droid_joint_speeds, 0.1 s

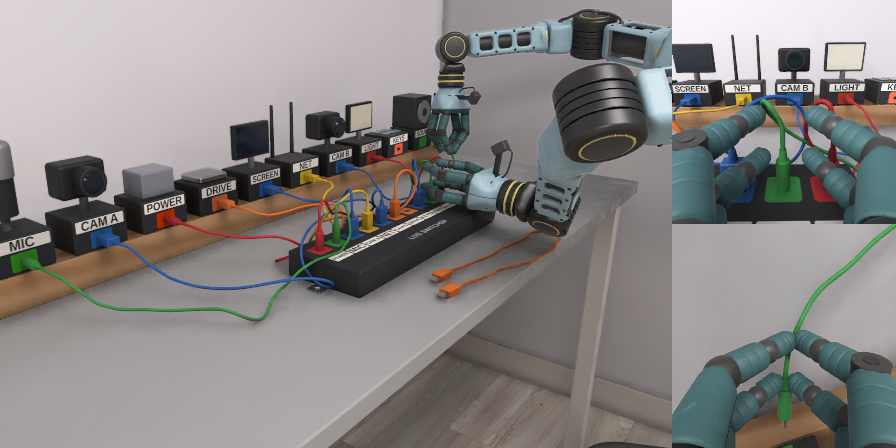R joints 106 57 -113 73 108 -84 -29, 533 -383 72, -4 11 -99, 74 68 5, 0, tips 18 2 129, 19 13 131, -19 10 129, -19 -8 129. L joints 88 16 -129 105 -32 -78 -141, 544 -47 88, 90 -43 10, -43 -90 -2, 28, tips 19 23 131, 19 -21 132, -19 -18 131, -19 23 131. Torso joints 576. Base. Camera 484 1073 369, 20 -93 -32, -98 -21 0

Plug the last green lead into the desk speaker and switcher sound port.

[-0.03, 0.09, 0.06, -0.06, -0.22, -0.12, -1.07, 1.00, 0.000, 0.000, 0.000, 0.000, 0.000, 0.000, 0.000, 0.000, 0.000, 0.000, 0.000, 0.000, -0.02, 0.05, -0.05, 0.12, -0.06, -0.10, -0.02, 0.80, 0.000, -0.011, 0.000, 0.000, 0.000, 0.000, 0.000, 0.000, 0.000, 0.000, 0.000, 0.000, 0.001, 0.000, 0.000, 0.00]
